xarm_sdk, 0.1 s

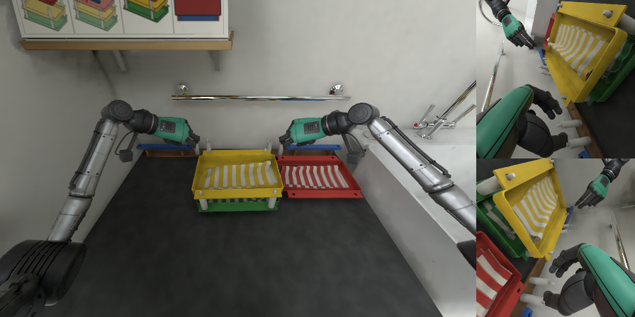R 619 -194 155, 57 1 -82, 0 100 1, 30, tips 15 24 124, 24 69 125, 7 70 125, -10 40 66, -21 39 59. L 621 187 155, 56 -1 -83, 0 100 -1, 30, tips 15 -24 124, 24 -69 125, 6 -69 125, -10 -40 66, -21 -39 59. Base. Head 0 33. Camera 168 0 510, 73 0 -69, 0 -100 0
right.set_servo_cartesian([618.6, -193.9, 155.2, 179.4, 34.7, 179.6])
right.set_gripper_position(267)
right.move_thumb(15.0, 24.4, 124.3)
right.move_index(23.6, 69.4, 125.3)
right.move_middle(6.7, 69.7, 125.5)
right.move_ring(-9.8, 40.3, 65.9)
right.move_little(-21.4, 38.7, 59.4)
left.set_servo_cartesian([621.2, 187.0, 155.2, -179.5, 34.0, -179.8])
left.set_gripper_position(266)
left.move_thumb(14.9, -24.4, 124.2)
left.move_index(24.0, -69.5, 125.0)
left.move_middle(6.2, -69.5, 125.0)
left.move_ring(-10.3, -40.5, 65.7)
left.move_little(-21.3, -38.8, 59.4)
base.move(0.0, 0.0, 0.0)
head.move(0.1, 32.9)

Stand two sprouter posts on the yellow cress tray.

right.set_servo_cartesian([648.7, -196.9, 148.4, 179.4, 38.2, 179.6])
right.set_gripper_position(269)
right.move_thumb(15.1, 24.2, 124.3)
right.move_index(23.6, 69.5, 125.3)
right.move_little(-21.0, 38.8, 59.1)
left.set_servo_cartesian([652.4, 191.1, 147.5, -179.5, 38.0, -179.8])
left.move_thumb(15.1, -24.3, 124.2)
left.move_middle(6.1, -69.6, 125.0)
left.move_ring(-10.3, -40.4, 65.7)
left.move_little(-21.0, -38.8, 59.6)
base.move(0.1, 0.0, 0.0)
